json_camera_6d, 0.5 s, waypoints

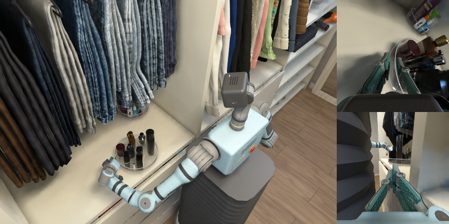R 210 153 1676, -89 23 -40, -44 -67 59, 0. L -293 261 1544, 0 -22 98, 76 -64 -14, 16. Camera 1377, 2 -67 -74
{"right": {"position": [0.210, 0.153, 1.676], "rotation": [0.132, -0.703, -0.699, -0.441, -0.673, 0.593], "gripper": 0.000}, "left": {"position": [-0.293, 0.261, 1.544], "rotation": [-0.655, -0.737, -0.166, 0.755, -0.639, -0.144], "gripper": 0.016}}

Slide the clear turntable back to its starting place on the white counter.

{"right": {"position": [0.208, 0.154, 1.675], "rotation": [0.130, -0.703, -0.700, -0.441, -0.673, 0.594], "gripper": 0.000}, "left": {"position": [-0.359, 0.293, 1.516], "rotation": [-0.761, -0.573, -0.305, 0.608, -0.794, -0.026], "gripper": 0.000}}
